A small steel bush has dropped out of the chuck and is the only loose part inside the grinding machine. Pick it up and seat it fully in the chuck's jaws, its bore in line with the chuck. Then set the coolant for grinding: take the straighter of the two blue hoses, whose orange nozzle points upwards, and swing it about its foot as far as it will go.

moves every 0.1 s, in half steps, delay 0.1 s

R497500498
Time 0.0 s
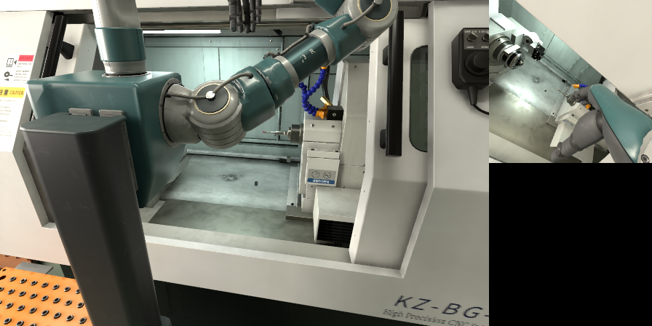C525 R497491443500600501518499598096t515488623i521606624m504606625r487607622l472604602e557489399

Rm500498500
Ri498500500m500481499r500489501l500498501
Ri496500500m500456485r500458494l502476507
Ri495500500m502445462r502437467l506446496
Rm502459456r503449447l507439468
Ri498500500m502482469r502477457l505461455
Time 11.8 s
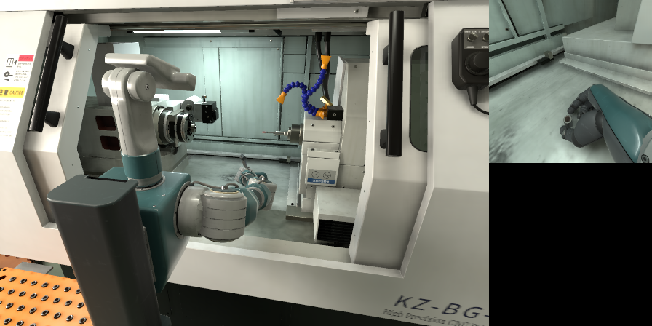C525 R516671564483571569596498527013t515527624i515568626m506543574r490540566l479539559e513617445

Rt500503500i500494500
Rt500504500i501494500
Rt500504500i501494500
Rt500501500i500497499
Rt501505498i501493497m500500499r500500499l500500499
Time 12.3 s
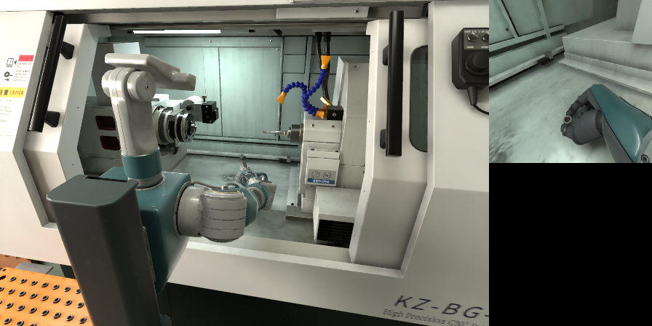C525 R516671564483571569596498527006t515531625i516561626m506543574r490540566l479539560e513617445

Rt501510497i502490496m500500497r500500497l501500497
Rt501512496i502489496
Rm500500497r500500497l501501497
Rm500500497r500500497l501500497
Rm500500497l500500498
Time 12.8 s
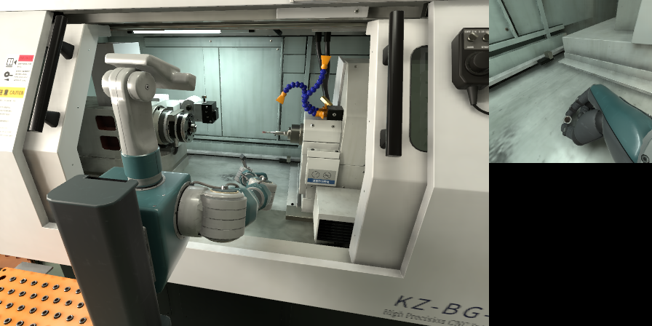C525 R516671564483571569596498527005t515532624i516559625m506544571r490540563l479539557e513617445

Rm500500497r500500497l500500498
hold
Rm500500497r500500497l500501498
hold
R498496496
Rt502511497m500500497r499501498l500501498
hold
